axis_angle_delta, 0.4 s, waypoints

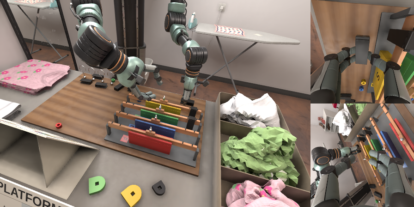R 597 4 1080, -13 72 -69, 35 -61 -71, 32, tips 0 -25 145, 12 24 146, -12 24 146. L 468 203 897, 0 0 -100, 87 -49 1, 17, tips 0 17 144, 12 -17 146, -12 -17 146. Base. Camera 1036 -118 1397, -73 21 -64, 23 97 6

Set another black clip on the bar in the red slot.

right position: 0.0 0.0 0.0; gripper: 3.2; thumb: 0.0 -0.1 0.0; index: 0.0 0.0 0.0; middle: 0.0 0.0 0.0
left position: 2.3 -3.0 6.2; rotation: -0.25 -0.23 -0.94 25.5; gripper: 0.2; thumb: 0.0 -2.1 -1.0; index: 0.0 1.8 -0.7; middle: 0.0 1.9 -0.8
base: 0.0 0.0 0.0
